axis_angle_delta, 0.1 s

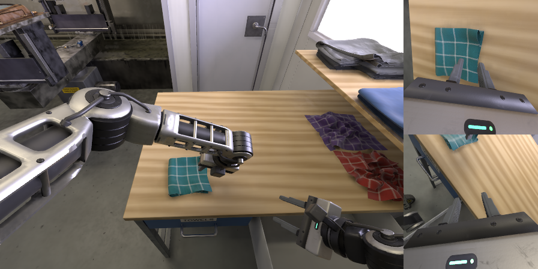R 296 -219 883, 61 40 -68, 79 -40 47, 49. L 441 -19 858, 27 34 -90, -3 -93 -36, 33. Base. Head 0 46. Camera 121 0 1356, 70 0 -72, 0 -100 0

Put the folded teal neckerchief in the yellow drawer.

right position: 0.0 0.0 0.0
left position: 0.0 1.1 1.5; rotation: -0.91 0.00 0.42 7.2; gripper: 3.6
base: 0.0 0.0 0.0
